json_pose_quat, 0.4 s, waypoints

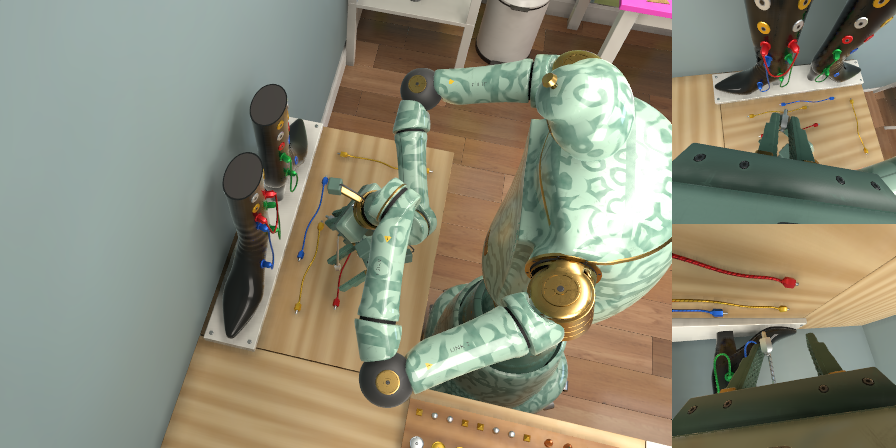R 458 124 107, 67 47 -57, -57 82 0, 60. L 474 108 319, 53 -21 -82, -37 -93 -1, 14. Base. Camera 348 730 1459, 9 -47 -88, -97 -22 2
{"right": {"position": [0.458, 0.124, 0.107], "rotation": [0.440, -0.263, 0.847, 0.139], "gripper": 0.060}, "left": {"position": [0.474, 0.108, 0.319], "rotation": [0.053, 0.937, -0.180, 0.295], "gripper": 0.014}, "base": [0.000, 0.000, 0.000]}

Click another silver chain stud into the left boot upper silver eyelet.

{"right": {"position": [0.452, 0.135, 0.109], "rotation": [0.440, -0.262, 0.848, 0.140]}, "left": {"position": [0.476, 0.107, 0.319], "rotation": [0.053, 0.938, -0.169, 0.297], "gripper": 0.000}}
